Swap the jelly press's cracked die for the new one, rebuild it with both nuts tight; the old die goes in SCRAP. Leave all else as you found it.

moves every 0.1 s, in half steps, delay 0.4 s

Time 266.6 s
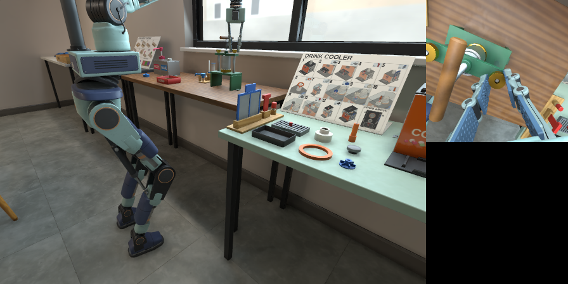C525 R529512569500600500597500475027e442444566

R497502499501572502500
R497502499501544502500
hold
R497502499501504502500
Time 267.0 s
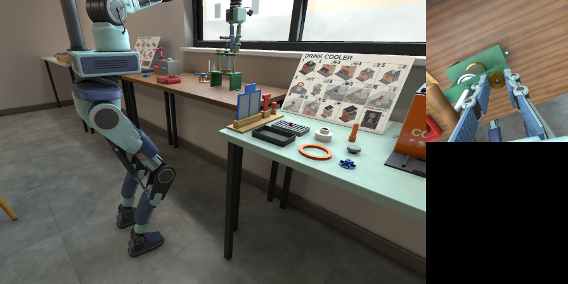C525 R530512569501600500547500412027e442448568

hold
hold
R497502499501500502511
hold
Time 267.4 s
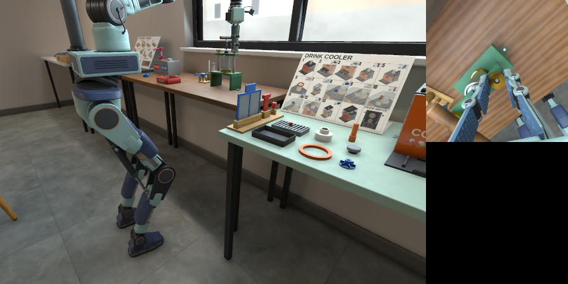C525 R530512569501600500522499402027e442449568

hold
R500500500500498500500
R500500500500490500500
R500500500500476500500
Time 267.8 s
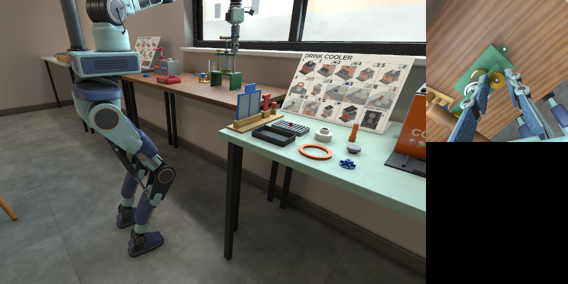C525 R529512569500600500521500402035e442449568

R502500499500450500500
R500500500500418500500
R500500500499396498500
R500500500499388498500e499488496
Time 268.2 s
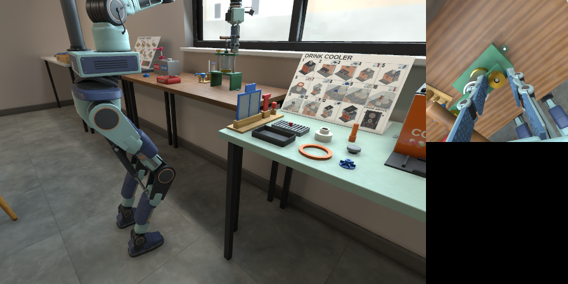C525 R529512569500600500526500404038e442449568

R500500500500388500500
R500500500500390500500
R500498500499388498500
R500500500499388498500
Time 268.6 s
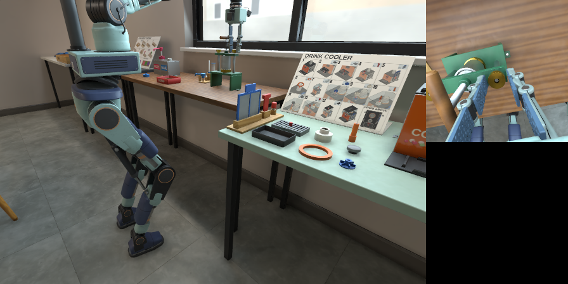C525 R529512569500600500579500438038e441446567

R501500502498390501500
R502500499497388499500
R500498500499388498500
R498498501500388500500e499484492
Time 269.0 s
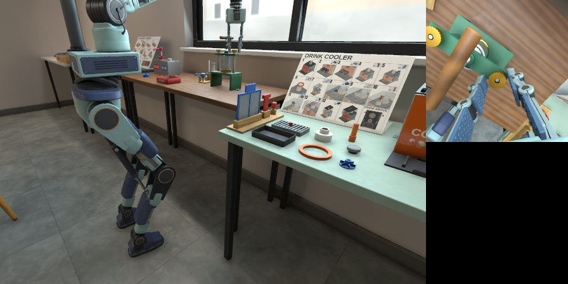C525 R529512569500600500599500517038e441443566

R500500500500388500500
R500500500500388500500
R500500500499388498500
R502498499499388498500
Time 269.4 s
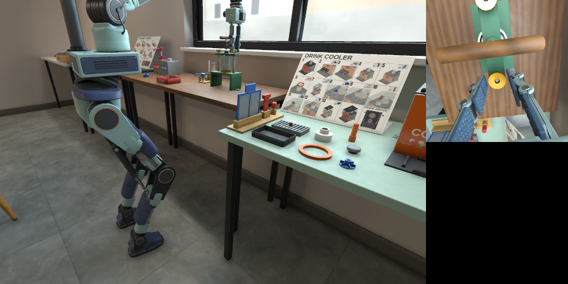C525 R529512569500600500554500584038e442439563

R500500500500388500500
R500500500500390500500
R500500500499390498500
R500498500499390498500
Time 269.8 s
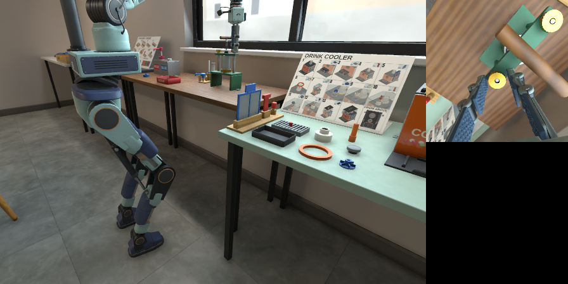C525 R529513569500600500473500596038e442435561

R500498500499388498500
R500500500500388500500
R500500500498388501500
R500500500497390499500
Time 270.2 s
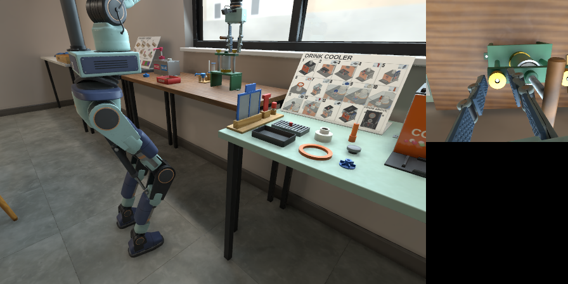C525 R529513569500600500411500546038e443430557

R500498500499390498500e505486483
R500500500500388500500
R500500500500404500500
R501500502500436500500
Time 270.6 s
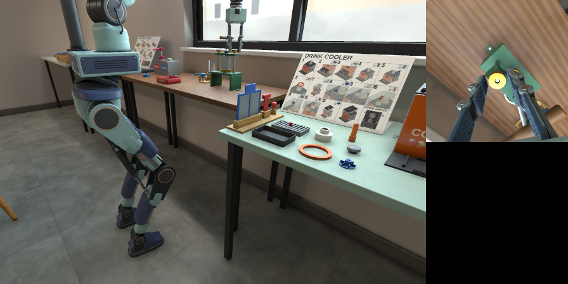C525 R529513569500600499407500464038e445426552

R500500500500466500500
R501500502500486500500
hold
hold
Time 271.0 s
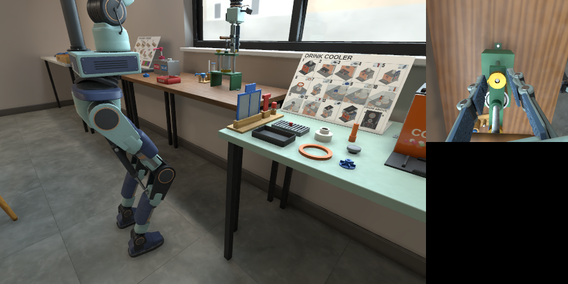C525 R529512569500600500455500410038e446423548

R499500498500502500462
hold
R500500500500500500500
hold
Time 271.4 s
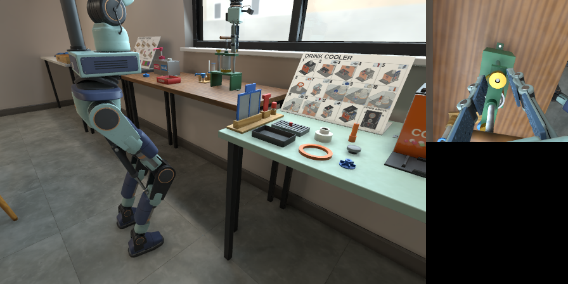C525 R529512569500600500465500406038e446423547

hold
hold
R501500502500508500500
R501500502500526500500
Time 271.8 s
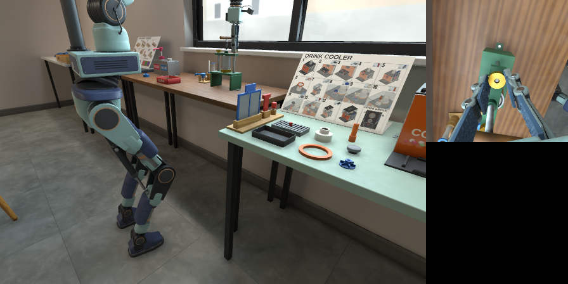C525 R529512569500600500465500406028e446422547

R501500502500552500500
R500500500500584500500
R500500500500604500500
R501500502503612501500
